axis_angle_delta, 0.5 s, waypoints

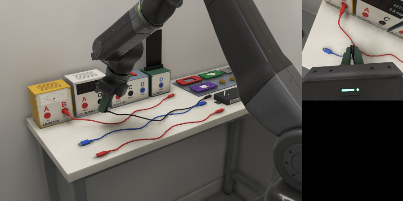R 690 106 80, 36 21 -91, 50 -87 0, 10. Camera -175 514 535, 75 -51 -42, -57 -82 0

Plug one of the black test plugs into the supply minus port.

position: 1.9 1.5 -0.3; rotation: 0.00 -0.01 -1.00 27.4; gripper: 0.0
